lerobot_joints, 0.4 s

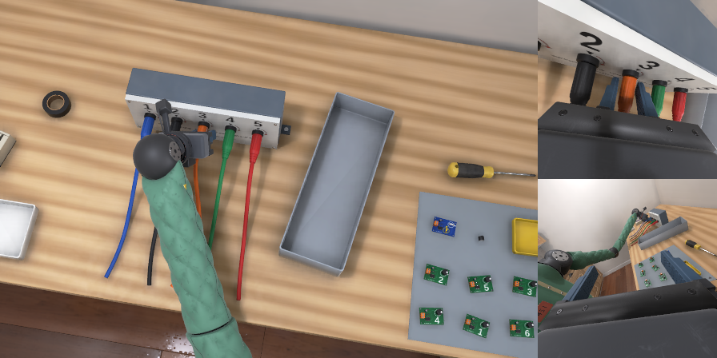R joints 29 26 -6 133 -74 75 -5, 548 -93 338, -4 99 -11, 95 0 -30, 110. L joints 22 52 22 71 -114 85 -17, 745 901 73, 61 -21 -76, 6 -95 31, 30. Torso joints 604. Camera 251 672 1280, 33 5 -94, 22 -98 2
{"right_j1.pos": 28.9, "right_j2.pos": 26.4, "right_j3.pos": -6.0, "right_j4.pos": 133.3, "right_j5.pos": -74.1, "right_j6.pos": 74.7, "right_j7.pos": -5.1, "right_grip.pos": 100, "left_j1.pos": 21.6, "left_j2.pos": 52.0, "left_j3.pos": 22.3, "left_j4.pos": 71.0, "left_j5.pos": -114.2, "left_j6.pos": 85.3, "left_j7.pos": -16.6, "left_grip.pos": 27, "t1.pos": 604.4}

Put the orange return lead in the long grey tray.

{"right_j1.pos": 28.9, "right_j2.pos": 26.4, "right_j3.pos": -6.0, "right_j4.pos": 133.2, "right_j5.pos": -74.1, "right_j6.pos": 74.7, "right_j7.pos": -5.2, "right_grip.pos": 100, "left_j1.pos": 16.0, "left_j2.pos": 53.4, "left_j3.pos": 20.7, "left_j4.pos": 78.8, "left_j5.pos": -123.7, "left_j6.pos": 77.3, "left_j7.pos": -17.8, "left_grip.pos": 27, "t1.pos": 605.1}
